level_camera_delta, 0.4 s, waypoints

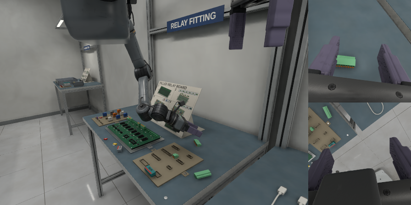R 194 -19 339, 0 100 0, 13 0 -99, 94. L 196 361 729, 87 50 0, 3 -5 -100, 63. Base. Camera 443, -1 28 96, 100 4 0

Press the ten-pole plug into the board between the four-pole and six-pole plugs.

R500500500 L487503520505493501500 B500500500
